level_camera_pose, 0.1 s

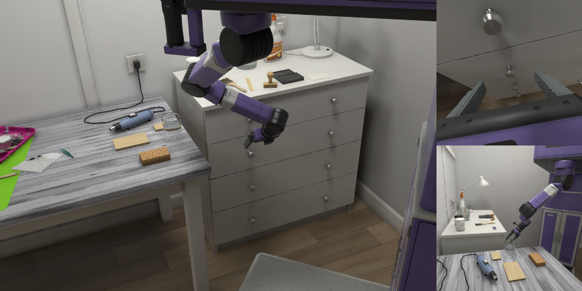R 118 973 1670, -25 73 64, 93 0 36, 100. Camera 1133, -3 51 86, 100 6 0
R530743667475573564593500536100

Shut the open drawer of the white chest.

done
